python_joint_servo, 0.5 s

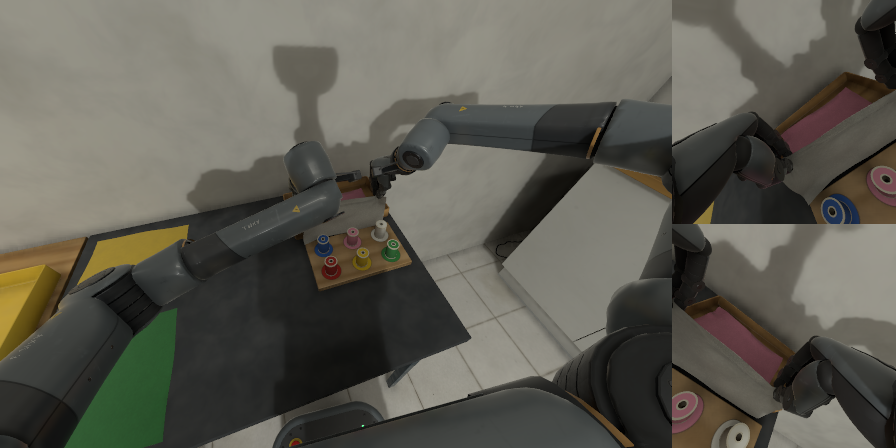R joints 86 81 -94 98 -102 42 -141, 606 -237 113, 0 0 -100, 99 10 0, 0, tips 18 38 122, 24 50 123, 6 43 122, -14 43 56. L joints 57 22 -59 100 25 -97 78, 586 -48 115, 0 1 -100, -99 -10 0, 0, tips 18 -45 121, 24 -57 125, 6 -53 123, -14 -43 57. Torso joints 616. Base. Head -12 48. Camera 127 -16 553, 65 -14 -74, -21 -98 0
right.servo_j([1.498, 1.410, -1.636, 1.713, -1.773, 0.727, -2.464])
right.gripper.move(0.000)
right.move_thumb(0.018, 0.038, 0.122)
right.move_index(0.024, 0.050, 0.123)
right.move_middle(0.006, 0.043, 0.122)
right.move_ring(-0.014, 0.043, 0.056)
left.servo_j([0.998, 0.387, -1.022, 1.741, 0.431, -1.687, 1.355])
left.gripper.move(0.000)
left.move_thumb(0.018, -0.045, 0.121)
left.move_index(0.024, -0.057, 0.125)
left.move_middle(0.006, -0.053, 0.123)
left.move_ring(-0.014, -0.043, 0.057)
torso.move(0.616)
base.move(0.000, 0.000, 0.000)
head.move(-0.208, 0.839)

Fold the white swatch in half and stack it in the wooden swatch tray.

right.servo_j([1.473, 1.311, -1.627, 1.575, -1.741, 0.707, -2.517])
right.move_thumb(0.021, 0.064, 0.109)
right.move_index(0.023, 0.038, 0.117)
right.move_middle(0.006, 0.033, 0.115)
left.servo_j([1.020, 0.371, -1.019, 1.623, 0.438, -1.602, 1.313])
left.move_thumb(0.021, -0.068, 0.109)
left.move_index(0.022, -0.038, 0.117)
left.move_middle(0.006, -0.042, 0.117)
left.move_ring(-0.013, -0.042, 0.057)
head.move(-0.207, 0.839)
